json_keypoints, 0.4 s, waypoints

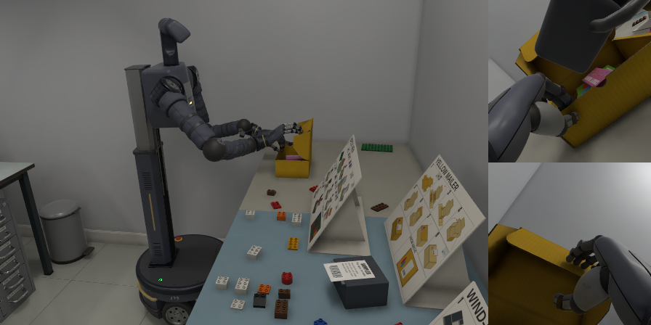R 616 -64 170, 91 15 -37, 38 -4 92, 58, tips 15 12 124, 21 83 125, 4 86 125, -13 86 122, -27 85 109. L 537 48 69, 51 -14 -85, -81 24 -53, 0, tips 17 -42 123, 22 -57 125, 6 -53 126, -12 -53 122, -27 -70 109. Base. Camera 547 -1837 726, -9 93 -36, 100 8 -5
{"right": {"points": [505.7, -82.2, 215.4, 600.6, -62.4, 134.6, 630.5, -65.9, 206.3], "thumb": [14.8, 11.7, 124.1], "index": [21.3, 82.7, 124.9], "middle": [4.0, 86.2, 125.4], "ring": [-13.0, 86.4, 122.5], "little": [-27.5, 84.8, 109.0]}, "left": {"points": [475.7, 65.0, 170.6, 528.5, 50.1, 63.5, 544.8, 45.2, 74.0], "thumb": [16.6, -42.4, 123.3], "index": [22.0, -56.6, 124.8], "middle": [5.8, -53.5, 125.9], "ring": [-12.2, -53.4, 121.5], "little": [-27.0, -69.7, 108.7]}, "base": [0.0, 0.0, 0.000]}

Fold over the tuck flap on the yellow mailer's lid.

{"right": {"points": [491.0, -80.3, 259.0, 585.0, -60.7, 177.8, 615.2, -64.2, 247.2], "thumb": [14.8, 9.6, 124.1], "index": [21.0, 83.8, 125.6], "middle": [3.8, 80.9, 125.8], "ring": [-12.6, 81.8, 121.8], "little": [-27.5, 86.8, 109.0]}, "left": {"points": [475.4, 66.1, 169.6, 528.0, 50.5, 62.4, 545.3, 45.6, 73.7], "thumb": [17.9, -67.6, 110.3], "index": [20.6, -43.7, 119.6], "middle": [4.5, -43.2, 120.9], "ring": [-11.5, -49.4, 120.0], "little": [-26.8, -66.2, 108.3]}, "base": [-0.2, 0.0, 0.001]}
